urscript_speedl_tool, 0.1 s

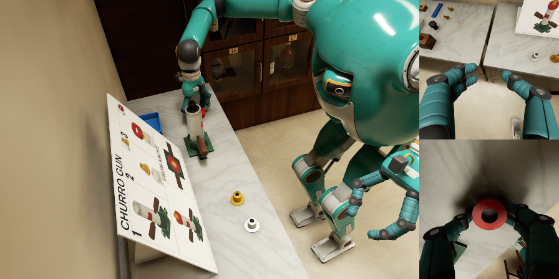R -105 693 876, 0 100 1, 63 -1 78, 48, tips 0 -33 145, 12 32 147, -12 32 146. L 241 530 316, -60 72 -34, -42 8 90, 40, tips 0 29 146, 12 -28 147, -12 -28 147. Base. Camera 711, -6 69 72, 100 9 0

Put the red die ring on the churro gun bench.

speedl(in_tool([0.000, 0.000, 0.000, 0.00, 0.00, 0.00]), a=5) # right
rq_move(167) # right
set_thumb([0.000, -0.141, 0.030]) # right
set_index([0.000, 0.115, 0.025]) # right
set_middle([0.000, 0.115, 0.025]) # right
speedl(in_tool([0.000, 0.000, 0.000, 0.00, 0.00, 0.00]), a=5) # left
rq_move(173) # left
set_thumb([0.000, 0.000, 0.000]) # left
set_index([0.000, 0.000, 0.000]) # left
set_middle([0.000, 0.000, 0.000]) # left
set_base([0.000, 0.000, 0.00])
